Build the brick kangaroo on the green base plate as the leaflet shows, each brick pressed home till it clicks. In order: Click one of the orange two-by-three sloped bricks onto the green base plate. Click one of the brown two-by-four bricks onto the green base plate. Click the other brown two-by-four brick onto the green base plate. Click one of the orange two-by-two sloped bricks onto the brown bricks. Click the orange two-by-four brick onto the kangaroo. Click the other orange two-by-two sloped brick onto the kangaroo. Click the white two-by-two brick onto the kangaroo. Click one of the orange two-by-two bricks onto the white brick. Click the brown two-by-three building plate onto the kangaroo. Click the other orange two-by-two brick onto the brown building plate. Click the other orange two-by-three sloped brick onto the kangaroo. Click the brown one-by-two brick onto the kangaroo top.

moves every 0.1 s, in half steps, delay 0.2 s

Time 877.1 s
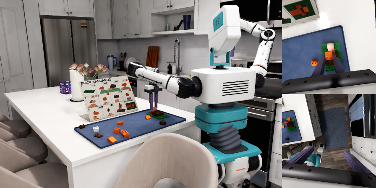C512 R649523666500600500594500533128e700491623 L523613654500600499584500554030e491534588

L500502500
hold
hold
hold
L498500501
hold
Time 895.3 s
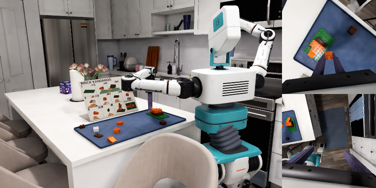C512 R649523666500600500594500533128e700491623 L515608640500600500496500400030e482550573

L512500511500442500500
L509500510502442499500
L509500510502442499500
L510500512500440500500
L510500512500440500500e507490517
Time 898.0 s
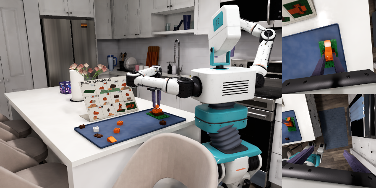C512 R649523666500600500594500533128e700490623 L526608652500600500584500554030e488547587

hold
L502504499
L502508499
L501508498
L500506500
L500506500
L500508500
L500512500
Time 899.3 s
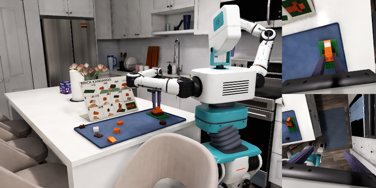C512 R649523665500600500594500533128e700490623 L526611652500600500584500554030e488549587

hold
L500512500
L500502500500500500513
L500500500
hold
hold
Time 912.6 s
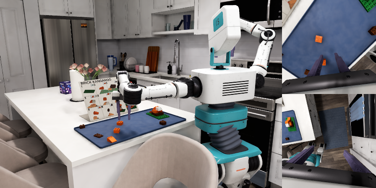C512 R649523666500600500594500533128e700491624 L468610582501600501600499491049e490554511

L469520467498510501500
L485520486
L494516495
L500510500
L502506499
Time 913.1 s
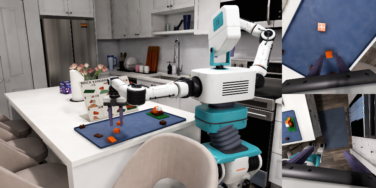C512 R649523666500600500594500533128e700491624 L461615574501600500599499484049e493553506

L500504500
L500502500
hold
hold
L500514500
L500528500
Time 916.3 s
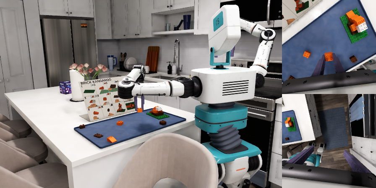C512 R649523666500600500594500533128e701490624 L499603617500600499597500525030e479553547

L570500579502478499500
L570500579502476499500
L567502578502476499500
L563500573502480499500
L556500563500484500500
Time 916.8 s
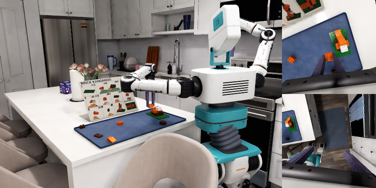C512 R649523666500600500594500533128e700490624 L518603638500600500589500545030e482551574

L539502547500488500500
L523502529502492499500
L510504512
L503504503
hold
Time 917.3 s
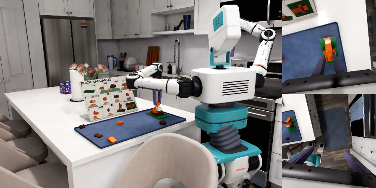C512 R649523666500600500594500533128e700490624 L527603649500600500584500554030e488550587

hold
hold
L500500500
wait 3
L500504500
L500506500
L500508500
L500506500
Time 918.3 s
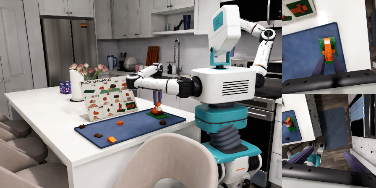C512 R649523666500600500594500533128e700490624 L528604649500600500584500554030e487551587

L500506500
L500508500
L500512500
L500516500
L500522500
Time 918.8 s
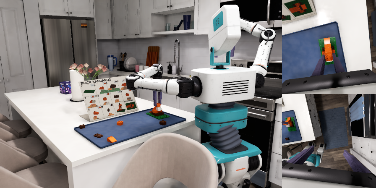C512 R649523666500600500594500533128e700490624 L528606649500600500584500554030e487552587

L500526500
hold
hold
hold
L500512500500500500500
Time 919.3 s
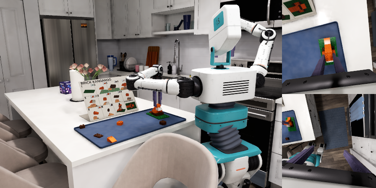C512 R649523665500600500594500533128e701490624 L528607649500600500584500554030e487552587

L500502500500500500513
L500500500
hold
hold
hold
hold
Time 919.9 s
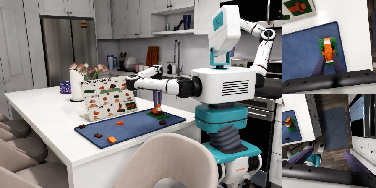C512 R649523666500600500594500533128e700490624 L528607649500600500584500554043e487552587

L500498500
L500490500
L500480500
L500472500
L497470497500500500506
L488478487500498500500
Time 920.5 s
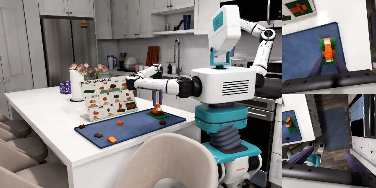C512 R649523666500600500594500533128e700490624 L528604649500600500584500554043e487551587

L474490474500496500500
L453498455500494500500
L436500438500494500500
L424502429500492500500e473498408
L421500423498490501500
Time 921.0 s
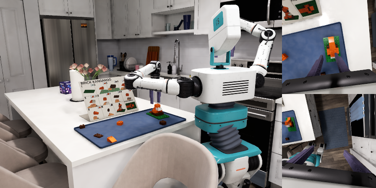C512 R649523666500600500594500533128e701490624 L520600642500600501582500557049e483550576

L418500422498490501500
L418500422498492501500
L418500422500492500500
L421500423500492500500
L421502423498490501500
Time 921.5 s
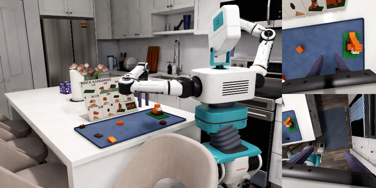C512 R649523666500600500594500533128e700490624 L498600621500600501578500563049e479552548

L418504422498490501500
L418508422498490501500
L418512422498490501500
L419518424498492501500
L419520424501492502500
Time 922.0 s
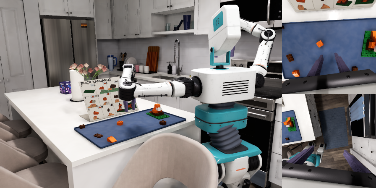C512 R649523666500600500594500533128e700490624 L476601600500600500572499570049e483553526

L418524422501490502500e522506449
L418526422498490501500e519506459
L419528424498492501500e516504468
L421528423499492502500e513500473
L424528427499490502500e509502483
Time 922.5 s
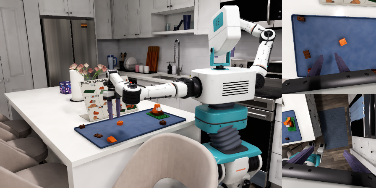C512 R649523666500600500594500533128e700491624 L453607579501600500565499576049e489554514

L430526433501492502500e505500490
L445526450500494500500e503500495
L465524467
L483522484499498502500
L494516495
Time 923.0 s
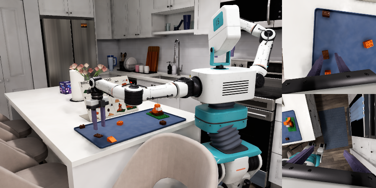C512 R649523666500600500594500533128e700490624 L435615562501600500560499580049e490554511

L498510501
L500508500
hold
hold
hold
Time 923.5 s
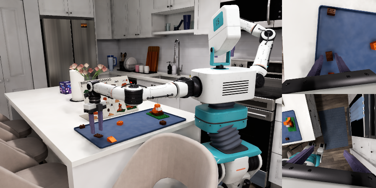C512 R649523666500600500594500533128e700490624 L434619561500600500560500580049e490554511

L500508500
L502516499
L502520499
L502518499
L500516500
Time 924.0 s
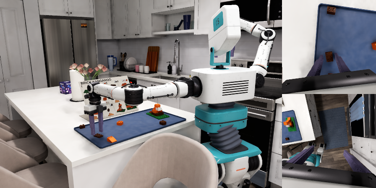C512 R649523666500600500594500533128e700490624 L434621561500600500560500580049e490554511

L500512500
L501508502
hold
L500500500
L500498500500500500460
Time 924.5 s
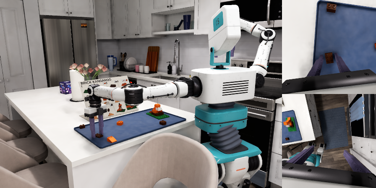C512 R649523666500600500594500533128e700490624 L434624561500600500560500580049e490554511

L500500500500500500460
L500500500500500500460
L500500500500500500460
L500500500500500500490
L500500500500500500490
L500500500500500500490
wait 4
L503494503
L509488510
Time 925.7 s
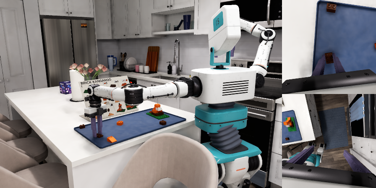C512 R649523666500600500594500533128e700490624 L434624561500600500560500580031e490554511

L526480524500504500500
L544472541500506500500
L561464557499506498500e497504503
L571458571499508498500e491506513
L577456575499508498500e487504520
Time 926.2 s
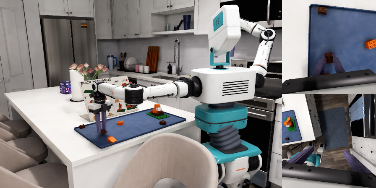C512 R649523666500600500594500533128e700491624 L443618569499600500562500578031e490554511

L579454575501508498500
L579454575501510498500
L577456575499510498500
L577462577500508500500
L579468577500508500500
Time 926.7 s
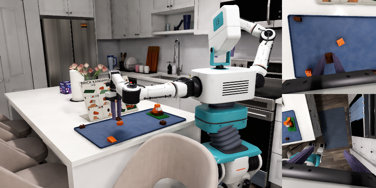C512 R649523666500600500594500533128e700490624 L465605589500600500569500573031e486554519

L579474575501508498500
L579482575501510498500
L577492575499510498500
L579498575500508500500e489490581
L579500575502508499500
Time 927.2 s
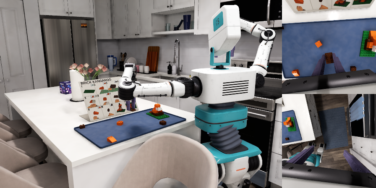C512 R649523666500600500594500533128e700490623 L486599610500600499575501567031e480553539

L577500575502510499500
L577502577501510498500
L577500577501508498500
L579500575500508500500
L578500573500508500500e521488592
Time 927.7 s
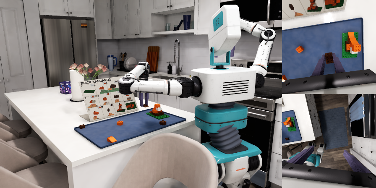C512 R649523666500600500594500533128e700490623 L507599631500600500580500560031e480551563

L573502570502508499500
L564500562502508499500
L547502546
L529502529502504499500
L513504515
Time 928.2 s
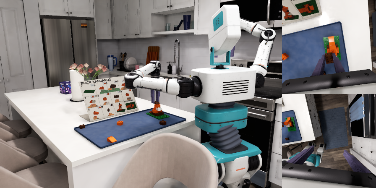C512 R649523666500600500594500533128e701490624 L526600648500600499584501555031e487549586

hold
L500502500
hold
hold
hold
hold
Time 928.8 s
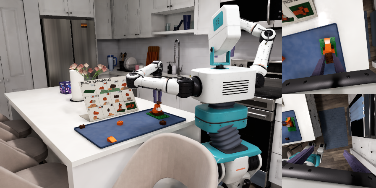C512 R649523666500600500594500533128e701490624 L528600649500600500584500554031e488549588

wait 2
L500504500
L500508500
L500508500
L500506500
L500506500
L500508500
L500512500
